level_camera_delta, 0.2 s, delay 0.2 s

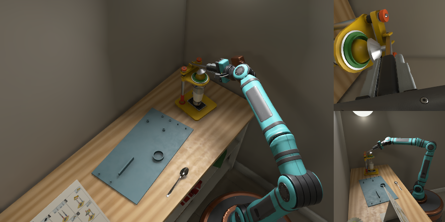R 220 994 1109, -60 41 68, -27 -91 31, 20. Base. Camera 1347, 0 77 64, 100 0 0

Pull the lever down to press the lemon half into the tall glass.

R505523494517500515480 B500500500
